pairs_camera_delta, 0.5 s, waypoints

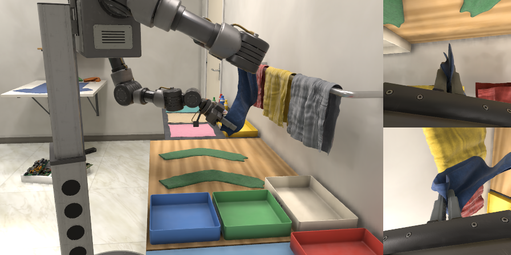R 196 -279 1248, 83 38 40, -49 84 23, 6. L 173 -4 1333, 81 56 14, 18 -47 86, 4. Base. Camera 537, 1 -96 -28

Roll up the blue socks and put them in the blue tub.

R: position x=-8 y=+1 z=+20 rotation rx=-2.3 ry=-7.6 rz=-1.2 grip=-3 | L: position x=-16 y=-7 z=-3 rotation rx=+1.6 ry=+7.7 rz=-1.9 grip=-1 | base forward=+0 left=+0 turn_left=+0.0
